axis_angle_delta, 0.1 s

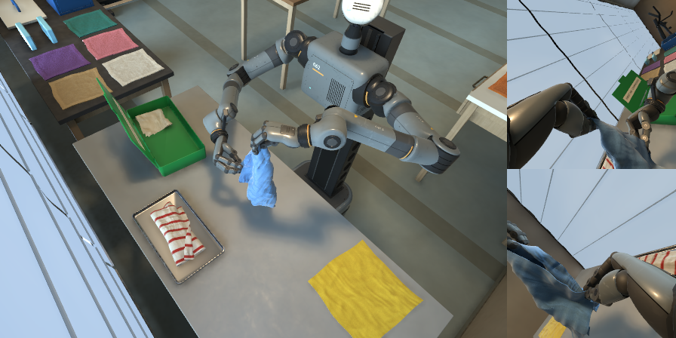R 609 51 227, -26 95 -19, 96 27 2, 0, tips 16 41 124, 24 49 125, 6 50 125, -13 48 121. L 595 127 397, 37 -42 -83, -55 62 -56, 0, tips 12 -43 123, 23 -46 123, 6 -52 127, -13 -48 121. Base. Camera 1023 589 1106, -40 -45 -80, -77 64 3

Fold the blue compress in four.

right position: -0.3 -1.1 0.7; rotation: -0.87 -0.41 -0.29 6.1; thumb: 0.8 3.9 -2.2; index: -0.2 -2.3 -1.3; middle: 0.0 -1.3 -0.7; ring: -0.1 0.0 0.0
left position: -0.1 0.3 -0.4; rotation: 0.17 0.19 0.97 3.4; thumb: 1.1 -3.7 -2.1; index: -0.2 2.0 -1.1; middle: 0.0 1.6 -0.9; ring: 0.0 0.0 0.0
base: 0.0 0.0 0.0
